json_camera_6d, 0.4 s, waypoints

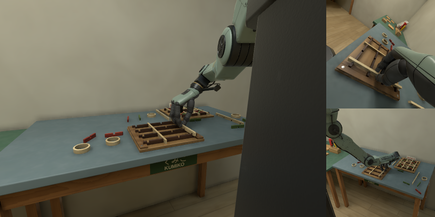R 86 66 758, -7 98 20, -95 0 -32, 4, tips 19 44 149, 31 67 150, 8 68 150, -13 50 71. Base. Camera 278, 0 -98 -22
{"arm": {"position": [0.086, 0.066, 0.758], "rotation": [0.317, 0.213, -0.924, -0.946, 0.003, -0.324], "gripper": 0.004, "thumb": [0.019, 0.044, 0.149], "index": [0.031, 0.067, 0.150], "middle": [0.008, 0.068, 0.150], "ring": [-0.013, 0.050, 0.071]}, "base": [0.000, 0.000, 0.000]}

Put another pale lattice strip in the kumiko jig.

{"arm": {"position": [0.086, 0.073, 0.760], "rotation": [0.318, 0.218, -0.923, -0.945, -0.001, -0.326], "gripper": 0.000, "thumb": [0.020, 0.052, 0.147], "index": [0.030, 0.063, 0.150], "middle": [0.008, 0.065, 0.149], "ring": [-0.013, 0.050, 0.072]}, "base": [0.000, 0.000, 0.000]}
